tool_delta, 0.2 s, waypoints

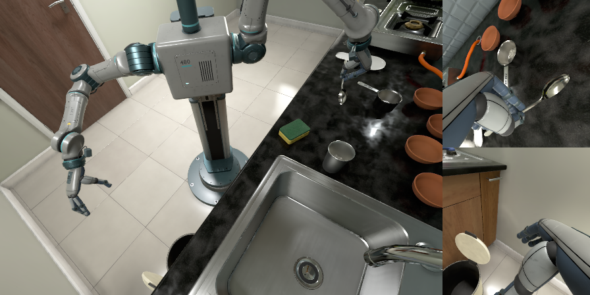R -511 677 285, 41 90 -17, -38 0 -93, 93, tips 15 -10 122, 21 104 119, 4 105 123, -13 106 119, -29 101 98. L 428 529 681, -26 91 31, -93 -32 15, 0, tips 14 -41 122, 23 -53 121, 6 -55 122, -8 -28 65, -17 -31 57. Camera 1534, -7 81 58, 100 9 0

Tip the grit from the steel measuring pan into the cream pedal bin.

R500500500500500500499t500499500i500500500r500500500l500500500 L507516517500505517500t503482492i499509497m499506498r500500499l500500501
